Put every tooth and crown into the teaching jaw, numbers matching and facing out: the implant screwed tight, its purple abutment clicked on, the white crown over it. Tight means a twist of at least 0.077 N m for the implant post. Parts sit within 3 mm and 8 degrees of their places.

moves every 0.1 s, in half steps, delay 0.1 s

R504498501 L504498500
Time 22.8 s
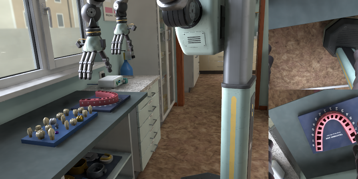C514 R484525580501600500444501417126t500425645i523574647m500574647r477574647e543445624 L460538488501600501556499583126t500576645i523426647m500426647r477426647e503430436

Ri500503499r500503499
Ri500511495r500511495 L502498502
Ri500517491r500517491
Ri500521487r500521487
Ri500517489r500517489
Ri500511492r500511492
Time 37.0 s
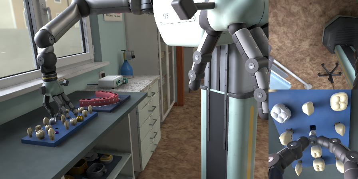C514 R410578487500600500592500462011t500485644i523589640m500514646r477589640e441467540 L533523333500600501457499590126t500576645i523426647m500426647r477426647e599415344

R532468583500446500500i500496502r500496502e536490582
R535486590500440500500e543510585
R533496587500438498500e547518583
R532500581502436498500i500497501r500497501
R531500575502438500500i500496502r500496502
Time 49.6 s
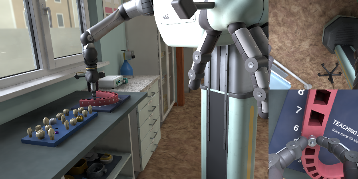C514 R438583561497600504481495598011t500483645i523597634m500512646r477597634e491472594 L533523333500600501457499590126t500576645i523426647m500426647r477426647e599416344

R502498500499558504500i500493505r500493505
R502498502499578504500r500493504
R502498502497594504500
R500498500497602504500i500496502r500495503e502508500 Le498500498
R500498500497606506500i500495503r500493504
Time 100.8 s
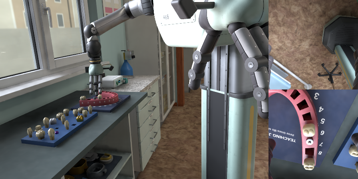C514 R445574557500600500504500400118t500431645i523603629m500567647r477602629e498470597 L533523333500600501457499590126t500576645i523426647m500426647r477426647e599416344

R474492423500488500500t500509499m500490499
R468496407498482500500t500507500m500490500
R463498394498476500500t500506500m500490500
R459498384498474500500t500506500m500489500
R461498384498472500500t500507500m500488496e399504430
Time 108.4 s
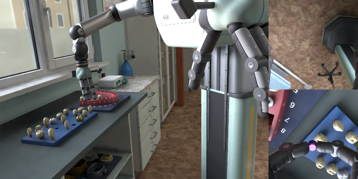C514 R433575542501600498542498409008t500485628i523578645m500511630r477579645e478473588 L533523333500600501457499590126t500576645i523426647m500426647r477426647e600416344

R524500580500506500500
R520500562502504500500
R514502545502504500500
R509502527
R506500513e510506503
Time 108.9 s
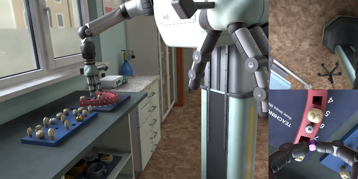C514 R438576559501600499538498407008t500485628i523578645m500511630r477579645e493471595 L533523333500600501457499590126t500576645i523426647m500426647r477426647e599416344

hold
hold
hold
R502500500
R502506500
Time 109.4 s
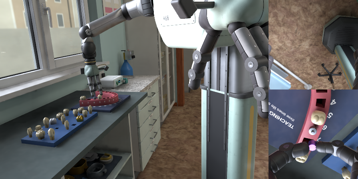C514 R438576560501600499538499407008t500485628i523578645m500511630r477579645e494472596 L533523333500600501457499590126t500576645i523426647m500426647r477426647e600417344

R502510500500500502500
R502510498
R502508500
R502510500
R502510500
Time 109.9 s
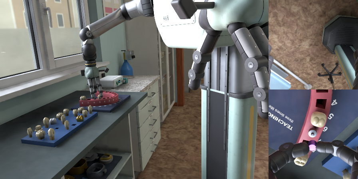C514 R438578560501600499538499407008t500485628i523578645m500511630r477579645e493472595 L533523333500600501457499590126t500576645i523426647m500426647r477426647e600417344

R502510500
R502510502
R502510500
R502510500
R502508500
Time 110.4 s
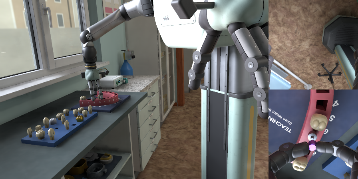C514 R438582560500600499538499407008t500485628i523578645m500511630r477579645e492472595 L533523333500600501457499590126t500576645i523426647m500426647r477426647e600417344

R502508500
R502510500
R502510500
R502510500
R502510500
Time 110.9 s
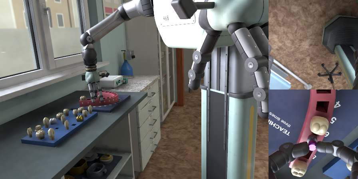C514 R438585560501600499538499407008t500485628i523578645m500511630r477579645e491472594 L533523333500600501457499590126t500576645i523426647m500426647r477426647e600417344

R502510500
R502508500
R502506500
R502498500
hold
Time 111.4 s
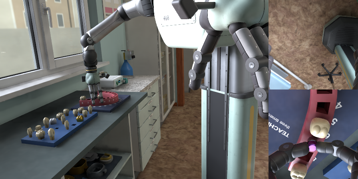C514 R438586560500600499538499407008t500485628i523578645m500511630r477579645e490473594 L533523333500600501457499590126t500576645i523426647m500426647r477426647e600417344

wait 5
R500498500
hold
R502496500
hold
hold
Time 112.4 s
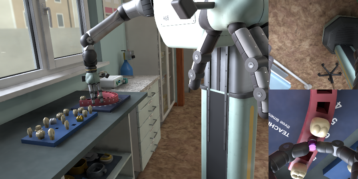C514 R438586560500600499538499407008t500485628i523578645m500511630r477579645e490472594 L533523333500600501457499590126t500576645i523426647m500426647r477426647e600417344

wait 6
Rt500502499m500496498
Rt500499500m500499500
Rm500501500
Rt500499500
Rt500499500m500501500
Rt500499500
Rt500495500i500502499m500505499r500502499
Rt500490501i500513493m500510500r500512493
Rt500492501i500518489r500514492
Rt500495500i500518488r500515491
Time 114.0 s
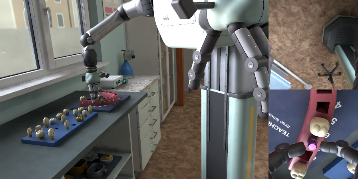C514 R438586560500600499538499407023t500478629i523585642m500519630r477585642e490472594 L533523333500600501457499590126t500576645i523426647m500426647r477426647e600417344

Rt500499500i500513491r500513491
Ri500508494r500509492
Ri500504496
Ri500502498r500504497
R502490500r500502498
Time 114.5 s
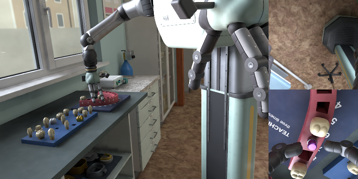C514 R438586560500600499538499407029t500476629i523601630m500523631r477598633e490472594 L533523333500600501457499590126t500576645i523426647m500426647r477426647e600417344

R502480500r500504496
R502468500
R502460500
R502462500
R502472500
